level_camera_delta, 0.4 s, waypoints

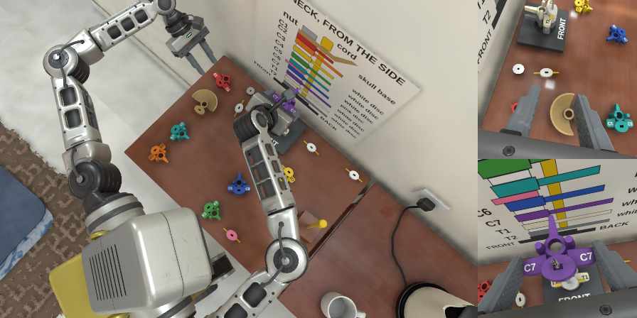R 124 878 360, 46 70 55, 76 0 -65, 79. L -91 930 500, 50 73 -47, -68 0 -73, 40. Base. Camera 1117, 0 97 23, 100 0 0

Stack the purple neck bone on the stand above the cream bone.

R499582500500500500486 B500500500
